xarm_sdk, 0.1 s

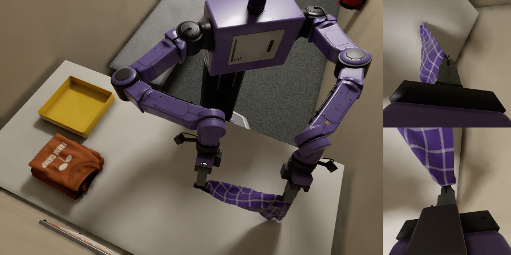R 573 -312 292, 46 -19 -86, 79 -34 50, 2. L 679 -61 292, 46 -20 -86, 80 -33 50, 3. Base. Camera 812 -414 1093, -47 12 -87, 21 98 2
right.set_servo_cartesian([572.5, -311.9, 292.4, 149.9, -0.2, 66.9])
right.set_gripper_position(19)
left.set_servo_cartesian([678.5, -60.8, 292.2, 149.9, 0.2, 67.3])
left.set_gripper_position(29)
base.move(0.0, 0.0, 0.0)

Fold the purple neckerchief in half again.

right.set_servo_cartesian([546.5, -301.2, 261.3, 151.3, 0.1, 66.9])
right.set_gripper_position(46)
left.set_servo_cartesian([652.7, -49.1, 262.2, 151.3, 0.5, 67.3])
left.set_gripper_position(45)
base.move(0.1, 0.0, 0.0)
